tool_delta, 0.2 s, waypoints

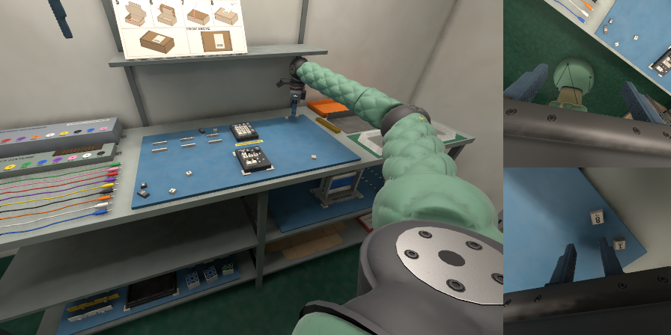R 208 415 993, 0 100 -1, 23 1 97, 34. L -352 28 374, 0 100 0, 77 0 64, 110. Base. Camera 464, 0 60 80, 100 0 0

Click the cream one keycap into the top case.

R487537504499500507500 L499500499500499500500 B499500500
